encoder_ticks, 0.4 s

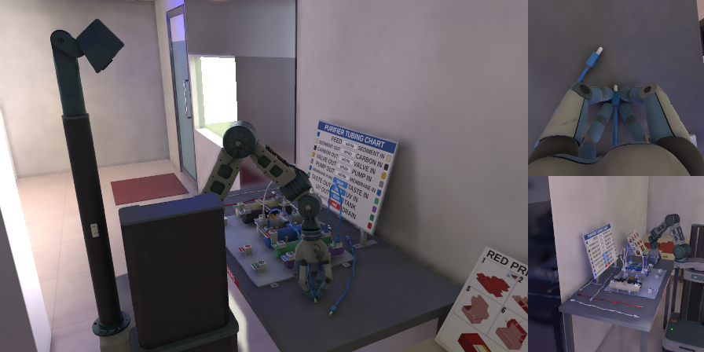R joints 61 55 19 123 17 35 -157, -87 -407 24, -24 7 -97, 85 50 -17, 23, tips 0 -21 158, 20 0 157, 0 21 157, -20 0 157. Torso joints 572. Base. Camera -952 117 728, 87 -37 -32, -40 -92 -2
2746,2675,2262,3442,2245,2443,267,23,0,-21,158,20,0,157,0,21,157,-20,0,157,572,0,0,2048

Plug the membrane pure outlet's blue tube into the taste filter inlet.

2746,2676,2264,3444,2244,2439,268,13,0,-16,158,15,0,157,0,16,157,-15,0,157,572,0,0,2048
